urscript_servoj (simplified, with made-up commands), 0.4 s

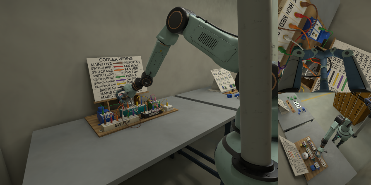R joints -8 39 100 134 28 -131, 677 186 988, 72 45 -53, 61 -4 79, 1, tips 0 -9 130, 7 1 134, -9 2 134. Torso joints 299. Base. Camera -175 567 1227, 82 -53 -22, -55 -83 -6
servoj([-0.1406, 0.6802, 1.7486, 2.3390, 0.4915, -2.2835])
rq_move(254)
set_thumb([0.000, -0.009, 0.130])
set_index([0.007, 0.001, 0.134])
set_middle([-0.009, 0.002, 0.134])
set_torso([0.299])
set_base([0.000, 0.000, 0.0000])

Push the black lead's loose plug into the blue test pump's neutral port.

servoj([-0.1519, 0.7821, 1.5745, 2.1816, 0.5047, -2.4094])
rq_move(249)
set_thumb([0.000, 0.000, 0.124])
set_index([-0.014, -0.008, 0.116])
set_middle([0.010, -0.006, 0.116])
